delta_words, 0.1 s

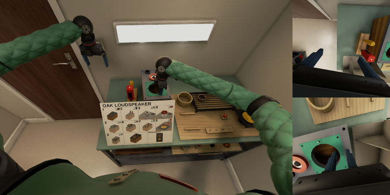R 94 574 516, 1 100 0, 9 0 -100, 28. L -300 426 609, 0 100 0, 99 0 -13, 110. Base. Camera 781, 0 78 63, 100 0 0

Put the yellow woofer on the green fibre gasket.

R right 53 up 3 away 3 tipaway 0 L right 1 up 1 tipaway 0 B500500500
